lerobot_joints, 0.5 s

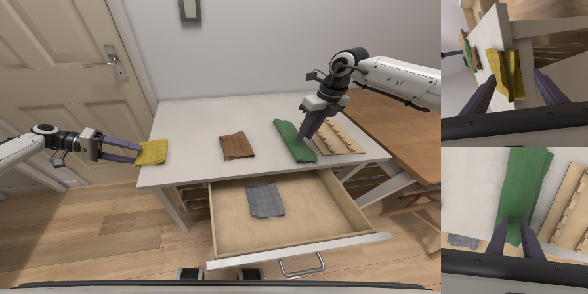R joints 93 45 -94 74 -87 89 15, 557 -321 867, 0 0 -100, 24 -97 0, 28. L joints 59 57 -73 49 144 -83 -17, 517 338 802, 11 -86 -50, -6 50 -86, 80. Torso joints 292. Base. Head 0 48. Camera 149 0 1259, 67 0 -74, 0 -100 0
{"right_j1.pos": 93.4, "right_j2.pos": 45.0, "right_j3.pos": -94.1, "right_j4.pos": 73.5, "right_j5.pos": -87.3, "right_j6.pos": 88.9, "right_j7.pos": 14.7, "right_grip.pos": 22, "left_j1.pos": 58.9, "left_j2.pos": 57.3, "left_j3.pos": -73.1, "left_j4.pos": 49.3, "left_j5.pos": 144.2, "left_j6.pos": -82.8, "left_j7.pos": -16.8, "left_grip.pos": 63, "t1.pos": 292.2, "forward.pos": 0.0, "left.pos": 0.0, "turn_left.pos": 0.0, "pan.pos": 0.1, "tilt.pos": 48.1}

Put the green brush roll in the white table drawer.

{"right_j1.pos": 93.4, "right_j2.pos": 45.0, "right_j3.pos": -94.1, "right_j4.pos": 73.6, "right_j5.pos": -87.3, "right_j6.pos": 88.9, "right_j7.pos": 14.7, "right_grip.pos": 17, "left_j1.pos": 59.0, "left_j2.pos": 57.3, "left_j3.pos": -73.1, "left_j4.pos": 49.3, "left_j5.pos": 144.2, "left_j6.pos": -82.7, "left_j7.pos": -16.8, "left_grip.pos": 63, "t1.pos": 292.2, "forward.pos": -0.1, "left.pos": 0.0, "turn_left.pos": 0.0, "pan.pos": 0.2, "tilt.pos": 48.1}
